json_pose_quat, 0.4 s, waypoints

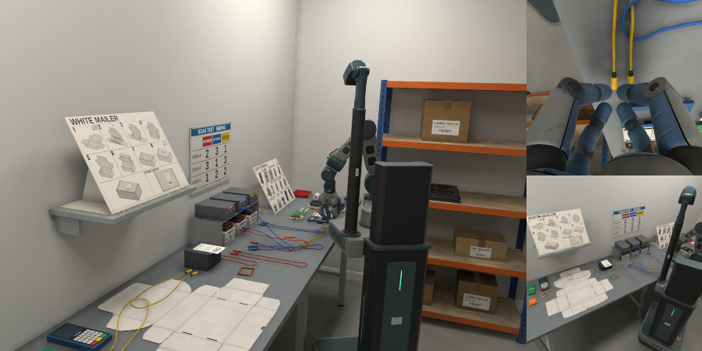R 379 110 66, 22 -16 -96, 97 17 19, 17, tips 0 -18 157, 18 0 157, 0 18 157, -18 0 158. Base. Camera -1760 816 731, 97 -15 -20, -15 -99 3
{"arm": {"position": [0.379, 0.110, 0.066], "rotation": [0.137, 0.643, 0.753, 0.009], "gripper": 0.017, "thumb": [0.000, -0.018, 0.157], "index": [0.018, 0.000, 0.157], "middle": [0.000, 0.018, 0.157], "ring": [-0.018, 0.000, 0.158]}, "base": [0.000, 0.000, 0.000]}

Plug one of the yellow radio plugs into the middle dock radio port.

{"arm": {"position": [0.369, 0.118, 0.016], "rotation": [0.044, 0.649, 0.759, 0.004], "thumb": [0.000, -0.018, 0.158], "ring": [-0.018, 0.000, 0.157]}}
